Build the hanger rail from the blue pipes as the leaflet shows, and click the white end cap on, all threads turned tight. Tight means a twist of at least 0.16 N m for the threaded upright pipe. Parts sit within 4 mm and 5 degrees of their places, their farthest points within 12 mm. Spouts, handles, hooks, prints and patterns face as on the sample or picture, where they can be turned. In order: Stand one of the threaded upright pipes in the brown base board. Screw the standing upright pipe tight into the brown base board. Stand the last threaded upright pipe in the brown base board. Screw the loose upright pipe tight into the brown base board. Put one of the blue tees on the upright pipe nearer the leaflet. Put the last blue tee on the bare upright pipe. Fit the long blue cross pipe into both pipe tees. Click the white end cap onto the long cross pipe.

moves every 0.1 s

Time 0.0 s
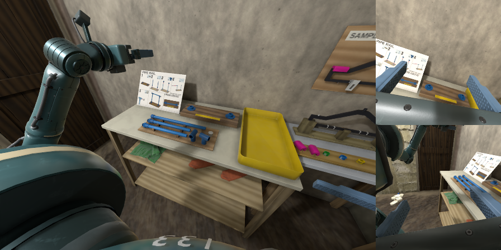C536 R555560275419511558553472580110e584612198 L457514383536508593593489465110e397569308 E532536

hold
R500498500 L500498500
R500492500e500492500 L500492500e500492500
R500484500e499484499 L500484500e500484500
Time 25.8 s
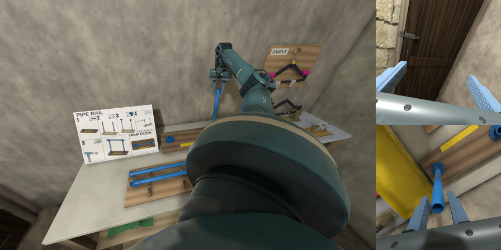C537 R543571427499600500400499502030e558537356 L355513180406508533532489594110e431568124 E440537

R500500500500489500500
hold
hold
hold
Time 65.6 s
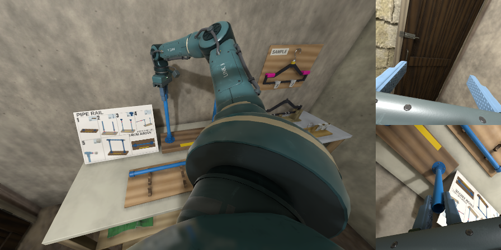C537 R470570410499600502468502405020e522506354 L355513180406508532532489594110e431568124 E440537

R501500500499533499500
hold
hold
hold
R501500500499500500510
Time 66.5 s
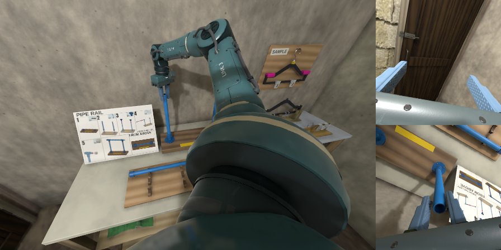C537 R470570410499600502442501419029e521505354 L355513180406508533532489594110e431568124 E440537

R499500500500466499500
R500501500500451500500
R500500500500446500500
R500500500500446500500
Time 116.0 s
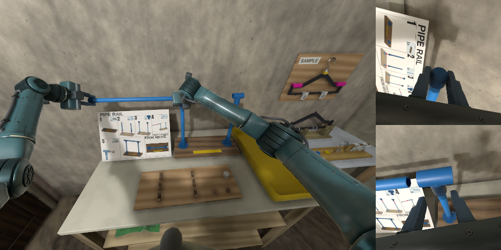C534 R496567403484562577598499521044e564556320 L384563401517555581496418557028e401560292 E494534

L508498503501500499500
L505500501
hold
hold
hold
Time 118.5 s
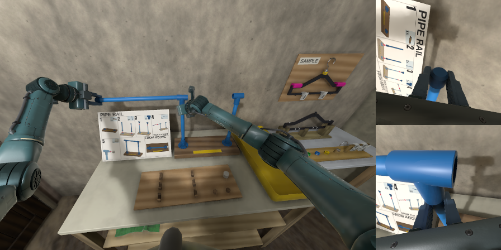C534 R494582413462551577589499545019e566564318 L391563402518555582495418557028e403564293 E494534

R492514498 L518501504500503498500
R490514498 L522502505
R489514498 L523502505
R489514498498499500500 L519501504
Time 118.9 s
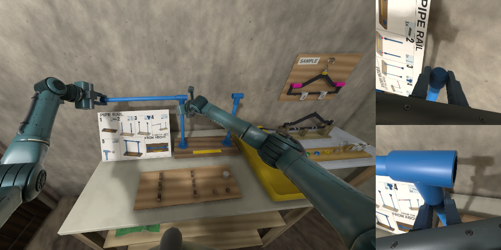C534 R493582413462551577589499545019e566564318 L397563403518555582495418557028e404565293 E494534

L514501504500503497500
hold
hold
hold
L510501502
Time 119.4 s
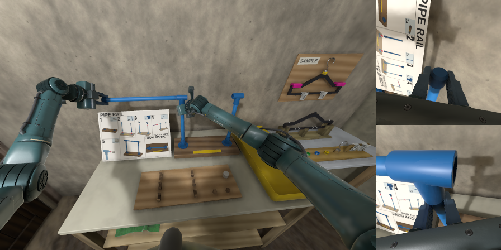C534 R494582414462552577589499545019e566564318 L398563403518555581495418557028e405565294 E494534

R490514498 L514501503
L520501503500503498500
L526501504
R491514498 L533502504500502498500
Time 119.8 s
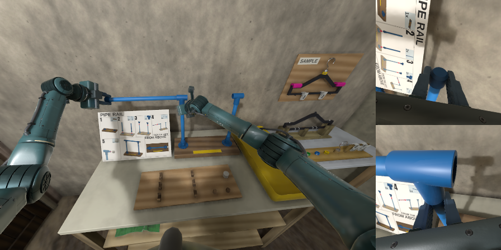C534 R494582414462551577589499545019e566564318 L403563404518555582496418556028e406567294 E494534

R491514498498500500500 L538503505
L541502505
L542502505
L543502505e519507506
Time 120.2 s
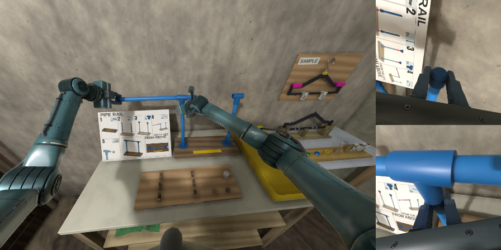C534 R494582414462551577589499545019e566564318 L416563405518555582495418556028e411570295 E494534

L543502505
L544502505
L544502505
L544502505
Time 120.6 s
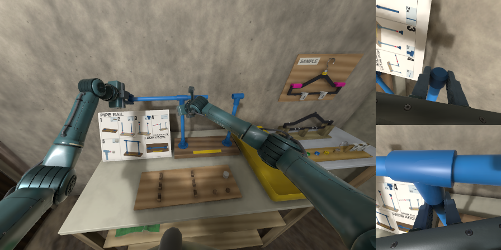C534 R494582414462551577589499545019e566564318 L431564406517555582495418556028e418572297 E494534

L543502505
L543502505
L544502505
L543502505
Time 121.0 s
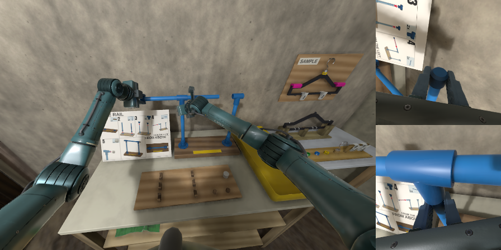C534 R494582414462551577589499545019e566564318 L446564407518555582495418556028e425572300 E494534

L539502504
L531502503
L522502503
L514502502
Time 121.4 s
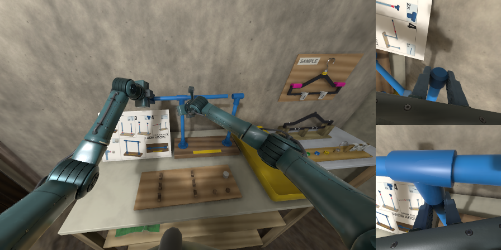C534 R494582413462551577589499545019e566564318 L457564408518555582495418556028e430572301 E494534

hold
hold
hold
L508502502
R492514499 L509502502
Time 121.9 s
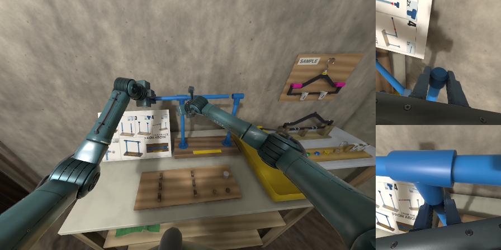C534 R494582414462551577589499545019e566564318 L458564408518555582495418556028e431572302 E494534

L511501502500502499500
R493514499 L513501502
L514501502
L515501502
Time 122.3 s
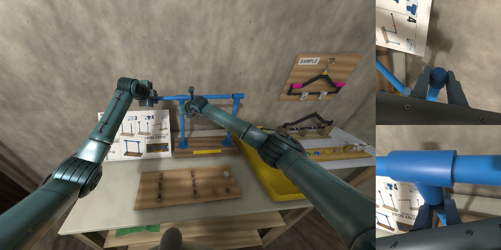C534 R494582414462551577589499545019e566564318 L460564409518555582496418556028e432571302 E494534

L516501502
L516501502
L516502502
R493514499 L515502502
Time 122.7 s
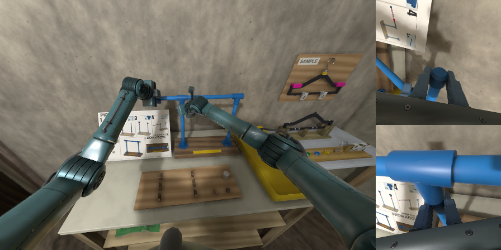C534 R494582414462551577589499545019e566564318 L464563409517555582496417556028e434571303 E494534

L514502502
L511502502
L509502502
hold
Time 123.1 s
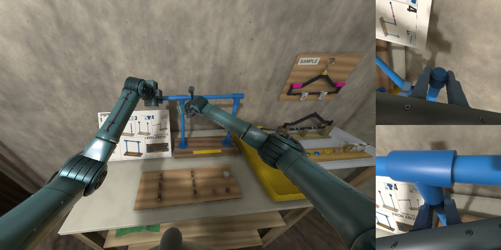C534 R494582414462551577589499545019e566564318 L466563409517555582496417556028e435571303 E494534

hold
hold
L509501502
L513501502
L520501502
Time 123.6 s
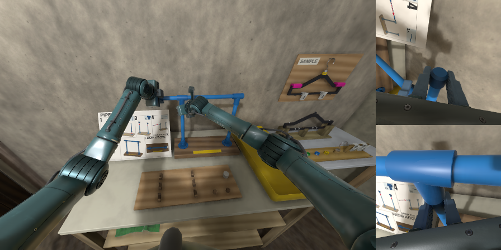C534 R494582414462551577589499545019e566564318 L468563409517555582496418556028e436570303 E494534

R492514498 L525502503
L528502503
L528502503
L528502503
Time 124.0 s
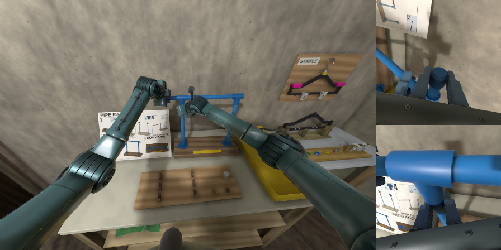C534 R494582414462551577589499545019e566564318 L477563410517555582496418556028e441569304 E494534

L526503503
L523504503
L519506503499502499500
L516508502
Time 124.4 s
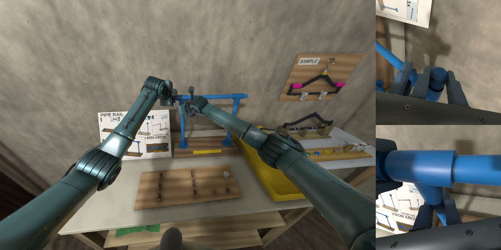C534 R494582414462551577589499545019e566564318 L482564411517555582496417556028e445567305 E494534

L513509502
L511510502498502499500
L509510502
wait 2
R492514499 L507509502
R494513499 L506507501
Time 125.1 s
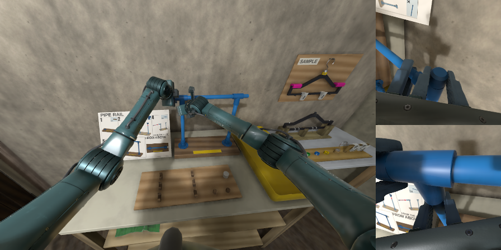C534 R494582414462551577589499545019e566564318 L484564411518554582496417556028e447567305 E494534

R496512499498501499500 L505505501499501499500
R498509500 L503503501
R499505500499502500500 L502501500500500499500
R499500500500502500512 L501500500
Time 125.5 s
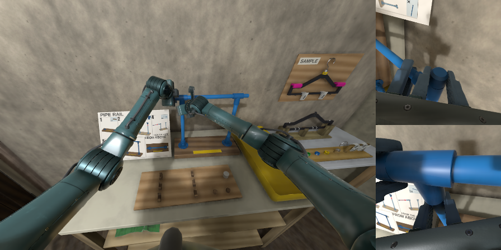C534 R494582413462551577589499545019e566564318 L484564410517555582495417556028e446567304 E494534

R499499500
hold
hold
R502500500500501500520
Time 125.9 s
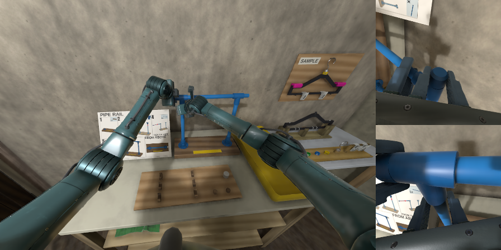C534 R494581413463551577590499543031e566564318 L484564410517555582495417556028e447567304 E494534

R504500496
R508499489e516500498
R516497480500499500500
R523498473499497500500
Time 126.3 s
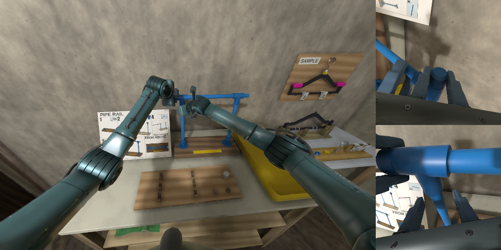C534 R497580408463551578590499543051e573564317 L484563410517555582495417556028e447567304 E494534

R529506469498494502500
R532515468498491503500
R536525469498488504500
R538532469497485504500
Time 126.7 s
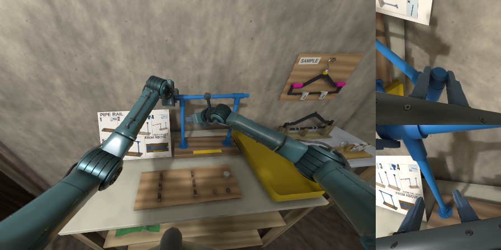C534 R511586395452551571584503554051e593568308 L484563410517555582495417556028e447567304 E494534

R540536469497484505500
R540536469497484505500
R540537469498486504500
R538537469500490503500
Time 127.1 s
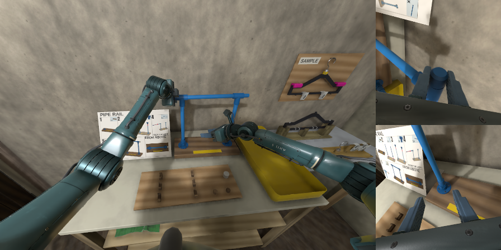C534 R528601382435550557570510571051e612568294 L484563410517555582495417556028e447567304 E494534

R536538469501493501500
R536540469502495500500
R534541469504498499500
R532542469505501497500
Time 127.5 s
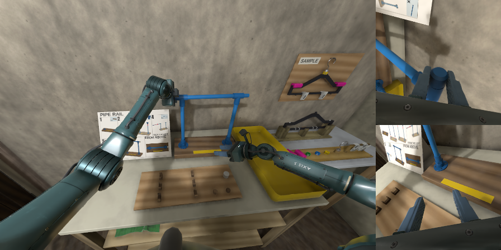C534 R542616370431549553565509576051e621572279 L484563410517555582495417556028e447567304 E494534

R530540470505503496500
R528537473505503497500
R522529479504502498500
R514519486503501498500
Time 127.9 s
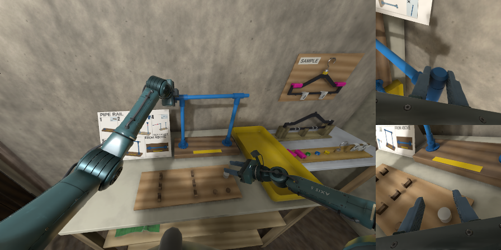C534 R555633357436548560568500573051e625577265 L484563410517555582495417556028e446567304 E494534

R506509494
hold
hold
hold
hold
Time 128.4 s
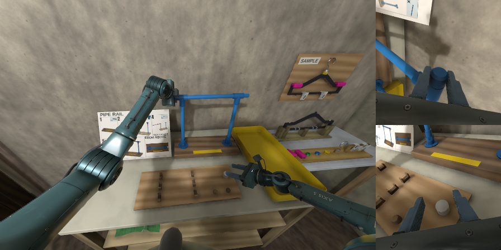C534 R557636356436548560568498573051e625578263 L484563410517555582495417556028e447567304 E494534

R499504500
R497510502
R495517504
R495521505
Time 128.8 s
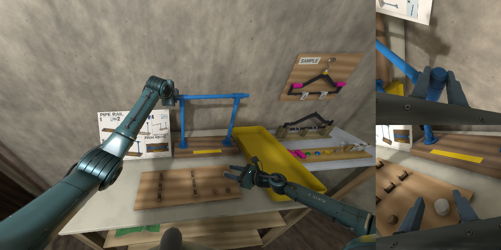C534 R555641357436548560568498573051e623582263 L484563410517555582495417556028e447567304 E494534

R495522505
R496519504500501500500
R497514503
R498508502
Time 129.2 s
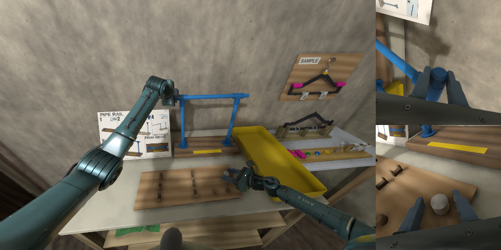C534 R554648358436548561568498573051e617589264 L484563410517555582495417556028e447567304 E494534

R500504501
hold
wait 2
R500500500500500500460
R500500500500500500460
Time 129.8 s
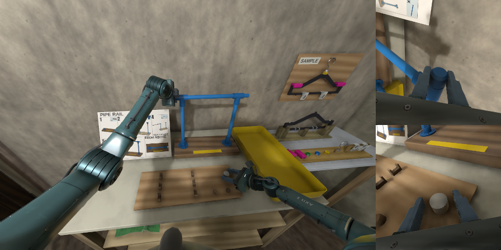C534 R554649358437548561568498573050e617590264 L484563410517555582495417556028e447567304 E494534

R500500500500500500460
R500500500500500500460
hold
hold
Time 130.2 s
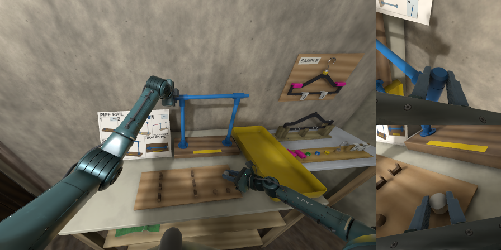C534 R553649358437548561568498573028e617590264 L484563410517555582495417556028e447567304 E494534

R500496500
R500490500
R501479501499500501500
R503467504498501503500
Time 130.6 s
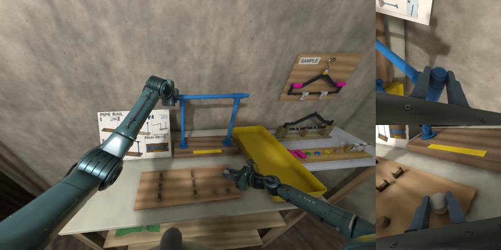C534 R553644358436548561569499573028e619586265 L484563410517555582495417556028e447567304 E494534

R509459510495505507500
R516455519491509513500
R521454527488513519500
R525454531486515522500
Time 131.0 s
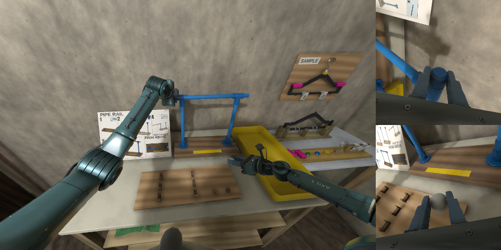C534 R560625366436543563576520562028e625575268 L484563410517555582495417556028e447567304 E494534

R526455532486515523500
R526455533486514523500
R526454535487514523500
R527454536487513524500
